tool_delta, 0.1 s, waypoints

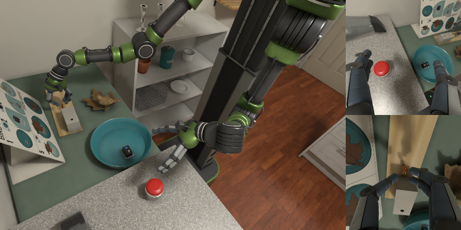R -412 794 748, 0 100 0, 68 0 73, 22, tips 0 -19 145, 12 21 146, -12 20 146. L 63 571 387, -75 64 -15, -20 0 98, 126, tips 0 75 145, 12 -74 147, -12 -74 147. Base. Camera 1650, 14 72 69, 98 -19 0

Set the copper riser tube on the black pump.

R500500502500500500501t500498500i500500500m500500500 L500499500 B500500500
